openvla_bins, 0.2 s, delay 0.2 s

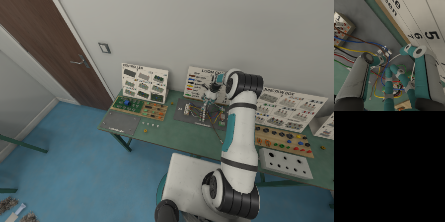R 350 -74 1031, 0 56 83, 94 29 -19, 14, tips 0 -26 147, 49 -16 146, 7 7 147, -7 7 147, -78 -25 146. Base. Camera 1760, 0 -55 -83

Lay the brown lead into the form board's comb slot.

128 129 128 129 128 128 20 128 128 128 128 128 128 128 128 128 128 128 128 127 127 128 128 128 128
